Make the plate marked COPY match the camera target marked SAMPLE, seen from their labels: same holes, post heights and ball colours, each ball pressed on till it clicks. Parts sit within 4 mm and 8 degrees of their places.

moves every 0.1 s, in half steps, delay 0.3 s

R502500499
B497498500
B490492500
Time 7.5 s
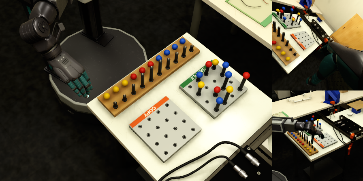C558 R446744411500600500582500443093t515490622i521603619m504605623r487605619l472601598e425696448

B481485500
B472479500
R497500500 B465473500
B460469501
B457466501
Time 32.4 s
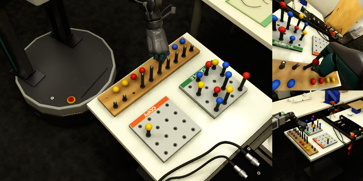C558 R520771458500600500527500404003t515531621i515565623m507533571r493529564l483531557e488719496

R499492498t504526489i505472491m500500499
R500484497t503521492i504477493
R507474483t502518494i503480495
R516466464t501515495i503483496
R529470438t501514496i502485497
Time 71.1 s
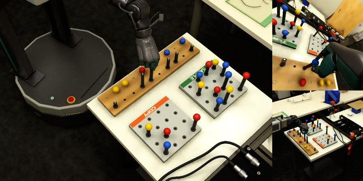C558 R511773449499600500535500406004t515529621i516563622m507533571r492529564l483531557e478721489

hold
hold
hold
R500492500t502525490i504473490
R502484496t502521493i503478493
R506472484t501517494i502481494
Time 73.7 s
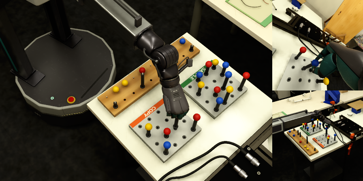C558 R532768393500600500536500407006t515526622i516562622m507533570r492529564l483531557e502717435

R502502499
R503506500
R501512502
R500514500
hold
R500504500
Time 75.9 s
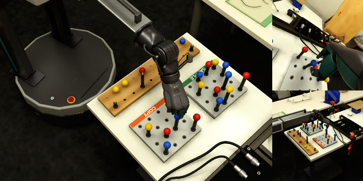C558 R533766397500600500536500407021t515518622i515574623m507534576r492528570l483531562e502714439

R495514604l500501502
R495518604m500501502r500501502l500501505
R495522604m500501502
R495524604l500500502
R495526604l500500501
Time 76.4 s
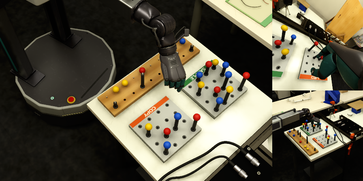C558 R531764425500600499536499407020t515520622i515575623m507535585r492530576l482532567e499713465

R497526603
R497530603
R496532601
R496538598
R496542594
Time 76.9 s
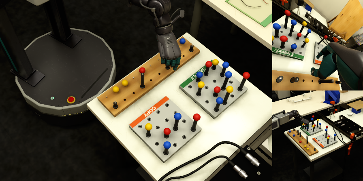C558 R530771453500600499536499407021t515520622i515575623m507536587r492531578l482532570e496718490

R496550581
R498552563
R499544537
R500534514
R500520503
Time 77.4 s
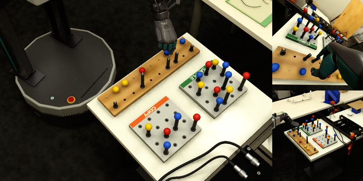C558 R529781479500600499536499407021t515520622i515575623m507536587r492531578l482532570e493727512

R499512498
R500506497500502500500
hold
hold
hold
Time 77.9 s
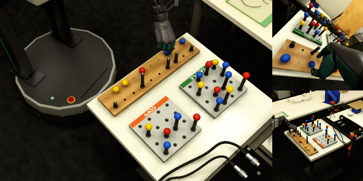C558 R529789484500600500536500407021t515520622i515575623m507536587r492531578l482532570e493733517

R499518498t500503500i499498500
R499534498t500507500i499495500
R500534497t500510500i500491500
R500522497t500511500i501490499
R500510497t501503499i501496499m500500499
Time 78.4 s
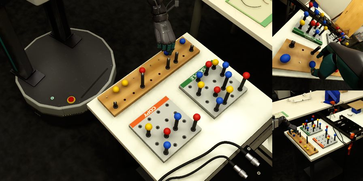C558 R529791484500600500535500406020t515520622i515575623m507536587r492531578l482532570e493735517

Rt501504498i501495499m500499496r500499496l501499497
Rm500498496l501499496
Rm500498496r500499496
Rm500498496r500499496l501499496
Rm500498496r500499496
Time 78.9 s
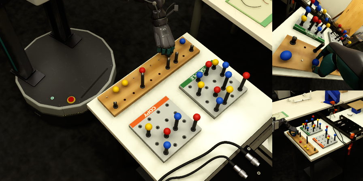C558 R529796484500600500535500406008t515528621i516567622m507536586r492531578l482532570e493739516

Rm500499496r500499496l501500497
Rm500499496r500499496l501500498
R500494500
R500482500
R502464496m500500498r500500497
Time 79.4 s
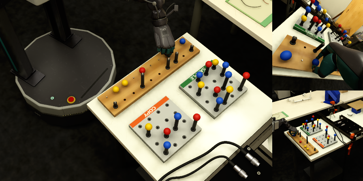C558 R529796484500600500535500406006t515529621i516566622m507533579r492529571l483531563e493739516

R504448492
R513432484
R522424472
R533440460
R538464453
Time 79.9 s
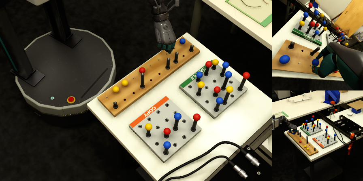C558 R529787483500600500535500406006t515529621i516566622m507533576r492529569l483531561e493733516

R532488462
R518504477
R507510490
R502508496
R499506498
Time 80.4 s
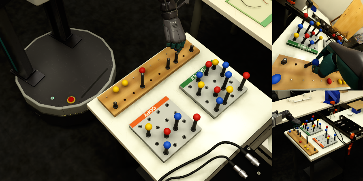C558 R537776474500600500535500406006t515529621i516566622m507533576r492529569l483531561e501723508

hold
hold
R502500499
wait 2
R499510498
R500516500
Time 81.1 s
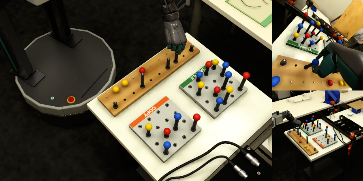C558 R538778473500600500535500406006t515529621i516566622m507533576r492529569l483531561e502724507

R502512499
hold
hold
hold
R499502498t501511497i502488498m500500501r499501499
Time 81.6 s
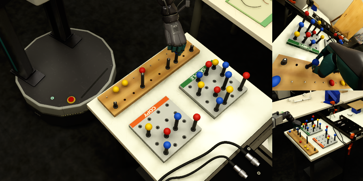C558 R538780473500600500535500406006t515529621i516566622m507533576r492529569l483531561e502726507

R499504498t502522492i503476493m500501500r499501498
R500506497t503530487i505468488m500500498r499500497l500500499
R500508497t504531486m500500496r500499496l501500498
R499510498i506468488m500499496l501500497
R500514500m500500496r500500496
R502518499
R500520497r500500497l500501499
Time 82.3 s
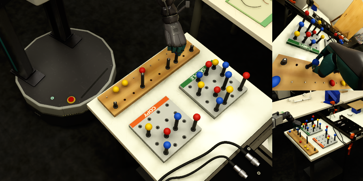C558 R538781473500600499535500406003t515530621i516564622m507533574r492529568l483530560e502727507

hold
R500516497
R500500497
R499482498
R500480500
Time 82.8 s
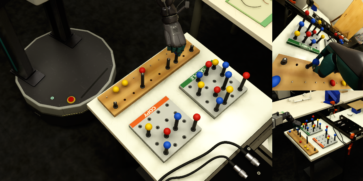C558 R538781473500600499535499406003t515531621i515565623m507533570r492529564l483531557e502728507

R500486500
hold
R500498497
hold
hold
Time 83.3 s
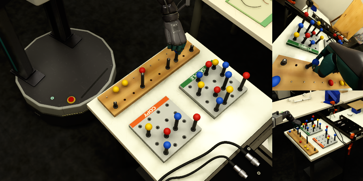C558 R538778473500600500535500406003t515530621i515565623m507533570r492529564l483531557e502725507

R499492498t503527488i505471490
R499484496t502522492i504477493
R499474481t502517494i503482495
R498466460t501514495i502485496
R495470427t501513496i501487497
R495482403t501511497i501489498
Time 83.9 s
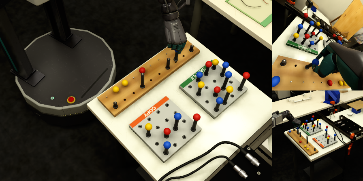C558 R538776473500600500535500406003t515530621i516565623m507533570r492529564l483531557e502723507

R493494390t501510497i501490498
R492500388500500500500t501509497i501490498
R492504388t501509497i501492498
R494506389
R494508389i501492499
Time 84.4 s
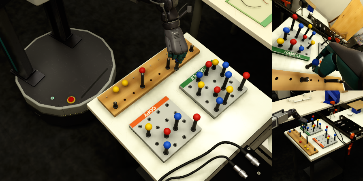C558 R537771454500600500535500406005t515529621i516565623m507533570r492529564l483531557e502718490

R493510390t501508498
R493512400
R496512415
R497514441i501493499
R497514465
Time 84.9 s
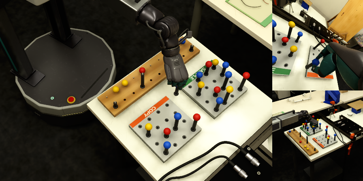C558 R535772424499600501535501407005t515530621i515566623m507533570r492529564l483531557e502720463

R500512486
R499508496
R500506500
hold
hold
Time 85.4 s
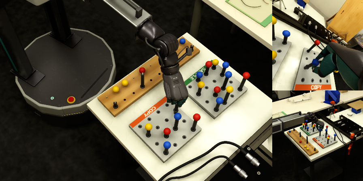C558 R534776410500600500535500406005t515529621i515565623m507533570r492529564l483531557e503723451

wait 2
R500502500
R501504502
R503508500
R502512499
R499510498
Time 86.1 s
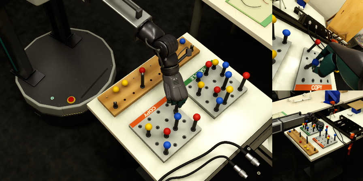C558 R534777410500600500535500406005t515529621i515565623m507533570r492529564l483531557e503724451

hold
hold
hold
R501508502t500505499i500497500
R500516503t499500500i499500500r500500501
R498514501t500499500i500501500r500500501
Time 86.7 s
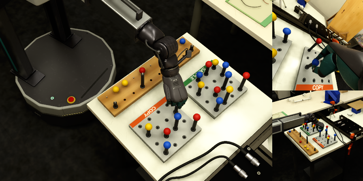C558 R534779410500600500535500406005t515529621i515565623m507533570r492529564l483531557e503725451

Rr500500499
Rt500499500i500501500r500500499
R500498500i500501500
R500486500t501495500i500506500m500500501r500500501
R501474504t501492500i500508500m500502505r499501505l499501504
R504466527t500494500m500501510l500500506
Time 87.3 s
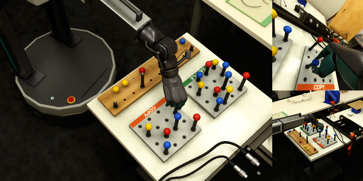C558 R534781411500600500535500406008t515527622i515567623m507533570r492529564l483531557e502727452

R508464553m500500509r499503507l500500510
R511478581m499501509r500501508l500500506
R515498600m499502507r500501507l500501504
R516510609l500500504
R516516609r500501502l500501505
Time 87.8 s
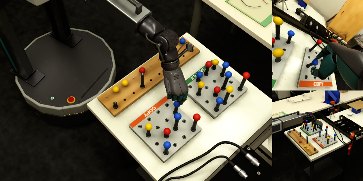C558 R535774417500600500535500406019t515520622i515575623m507534579r492530570l482531562e503722457

R518520608m500501502
R517520606r500500501
R515520607
R515522607
R518522608
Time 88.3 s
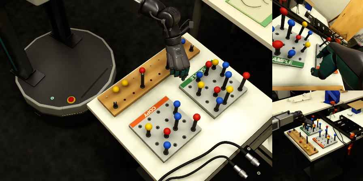C558 R539776445500600499535499406021t515520622i515575623m506536586r492531578l482532570e505723482

R517520606
R517520606
R515522604
R515522597
R512520582
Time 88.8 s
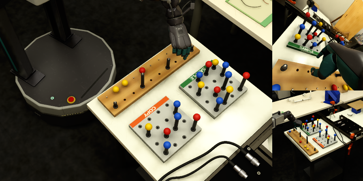C558 R543782474500600499535499406021t515520622i515575623m506536587r492531578l482532571e507728508

R511518556
R506516533
R501512512
R501508502
R500506497
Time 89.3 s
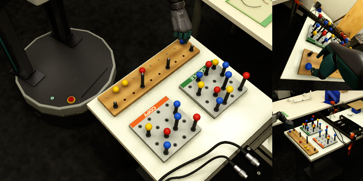C558 R546787498500600499535499406021t515520622i515575623m506536587r492531578l482532571e510732528

hold
hold
hold
R500518497t500503500i500499500
R500534497t500507500i500495500
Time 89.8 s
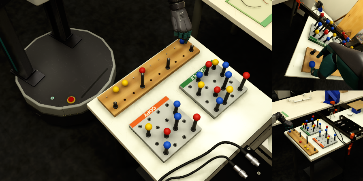C558 R547789500500600500535500406021t515520622i515575623m506536587r492531578l482532571e510734529

R500534500t500510500i500492500
R500522500t500511500i500490499
R499512498t500499500i500496500
Rt500503499i500496500m500499498r500500497l501500498
Rt501504498m500498496r500499496l501499496
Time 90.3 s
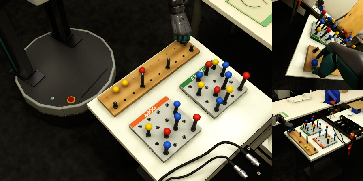C558 R547795500500600500535500406010t515527622i515569623m506536587r492531578l482532571e510738529

Rt501507498i501495499m500498496r500499496
Ri501494499m500498496r500499496l501499496
Rt500506499m500498496r500499496l501499496
Rm500498496r500499496
Rm500499496r500499496l501500497
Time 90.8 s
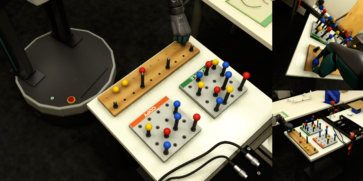C558 R546796500500600500535500406006t515529621i515567623m506534583r492530575l482531567e510739529

R500494497r500499496
R500486497
R502472496m500500497r500500497
R506460491
R517452478
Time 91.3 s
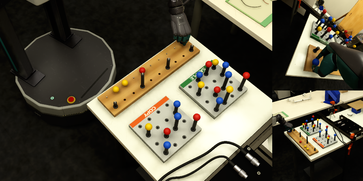C558 R547795500500600500535500406005t515530622i516566623m506533578r492529570l483531562e510739529

R529454465
R536466457
R535482456
R526498467
R514508482
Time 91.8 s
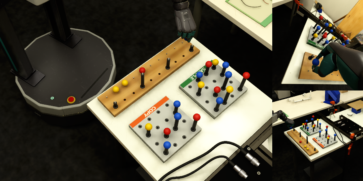C558 R551784495500600500535500406005t515530622i516566623m506533576r492529569l483531561e513731525

R504510492
R500508497
hold
R499502498
hold
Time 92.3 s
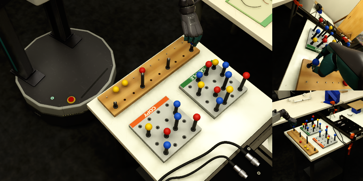C558 R556785489500600500535500406005t515530622i516566623m506533576r492529569l483531561e519730519

hold
R500500497
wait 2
R500504500
R500508500
R500510500
R499510498
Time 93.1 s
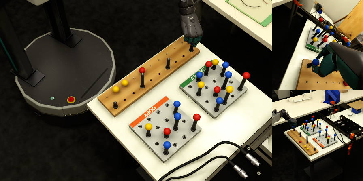C558 R556785489500600500535500406005t515530622i516566623m506533576r492529569l483531561e519731519

R499508498
hold
hold
hold
R500502497t501513496i502486497m500500501
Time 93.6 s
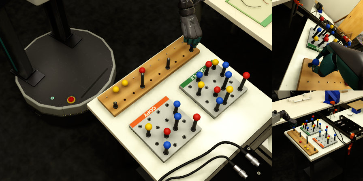C558 R556788489500600500535500406005t515530622i516566623m506533576r492529569l483531561e519733520

R500504497t503524490i504474492
R499506498t504532485i506466487m500500498r500500497l501500499
R499506498t504532485m500500496r500500496l501500498
R499510498l501500497
R500514497m501500496r499500496
R502516499
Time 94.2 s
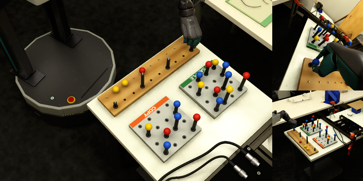C558 R556788489500600500535500406003t515531621i515565622m506533575r492529568l483531560e519733520

R500518497
R499518498
R499514498
R502498499
R500482497
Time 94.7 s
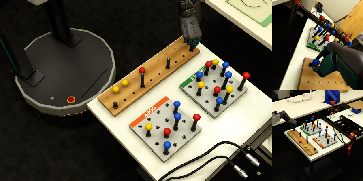C558 R556789489500600499536499407003t515531621i515565623m507533571r492529565l483531557e519734520

R499480498
R499486498
hold
hold
R499498498
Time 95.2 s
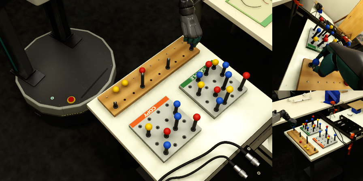C558 R556786489500600500535500406003t515531621i515565623m507533570r492529565l483531557e519732520

hold
hold
hold
R500492497t503526489i505474492r500500498
R499484496t502521492i503479494l500500499
R490474483t502517494i499482495
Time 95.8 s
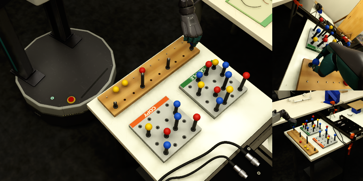C558 R556786489500600500535500406003t515531621i515565623m507533570r492529565l483531557e519731520

R480466465t506514495i494484495
R466468438t506513496i500487497l501500501
R454476415t504512496i502488498
R449488404t501511496i501489498
R446494403t500510497i501489498
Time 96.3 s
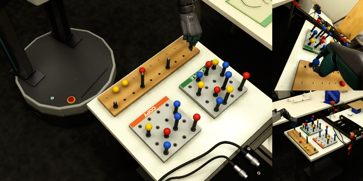C558 R554780486500600500535500406003t515531622i515566623m507533570r492529563l483531556e517727517

R446498403i501490498
R446500403t499510497i501491498
R446502403i501492499
R446504403t500510497
R446506403
